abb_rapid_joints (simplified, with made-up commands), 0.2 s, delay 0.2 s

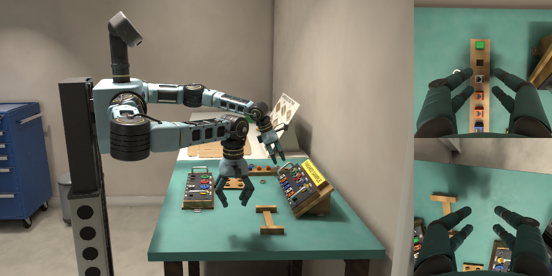R joints 104 94 -109 122 87 -86 -145, 364 -390 111, 0 0 -100, -99 11 0, 38, tips 18 -27 131, 19 27 131, -19 26 131, -19 -26 131. L joints 87 4 -103 44 -95 59 -58, 677 42 77, 37 -8 -93, -21 -98 0, 32, tips 19 24 131, 19 -24 131, -19 -24 131, -19 24 131. Torso joints 722. Base. Camera 115 -1324 561, 18 95 -26, 98 -19 -3
T_ROB_R: MoveAbsJ [104.0,93.6,-108.8,122.4,86.5,-86.3,-144.6], v10, fine, tool0;
T_ROB_R: g_MoveTo 37.7;
T_ROB_R: Set_thumb [18.3,-26.9,130.7];
T_ROB_R: Set_index [18.6,27.1,131.1];
T_ROB_R: Set_middle [-18.6,26.3,130.7];
T_ROB_R: Set_ring [-18.6,-26.5,130.7];
T_ROB_L: MoveAbsJ [86.8,4.4,-102.7,44.3,-94.7,59.1,-58.0], v10, fine, tool0;
T_ROB_L: g_MoveTo 32.5;
T_ROB_L: Set_thumb [18.6,24.4,131.4];
T_ROB_L: Set_index [18.6,-24.3,131.3];
T_ROB_L: Set_middle [-18.6,-24.3,131.3];
T_ROB_L: Set_ring [-18.6,24.2,131.3];
Set_torso [722.2];
Set_base [0.0,0.0,0.0];

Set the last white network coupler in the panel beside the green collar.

T_ROB_R: MoveAbsJ [104.0,93.6,-108.8,122.4,86.6,-86.3,-144.6], v10, fine, tool0;
T_ROB_R: g_MoveTo 37.8;
T_ROB_R: Set_index [18.6,27.6,131.1];
T_ROB_R: Set_middle [-18.6,26.6,130.8];
T_ROB_R: Set_ring [-18.6,-26.3,130.8];
T_ROB_L: MoveAbsJ [84.6,2.1,-102.6,38.2,-95.5,55.2,-61.0], v150, fine, tool0;
T_ROB_L: g_MoveTo 32.1;
T_ROB_L: Set_thumb [18.6,24.5,131.4];
T_ROB_L: Set_index [18.6,-24.4,131.3];
T_ROB_L: Set_middle [-18.6,-24.1,131.2];
T_ROB_L: Set_ring [-18.6,24.3,131.3];
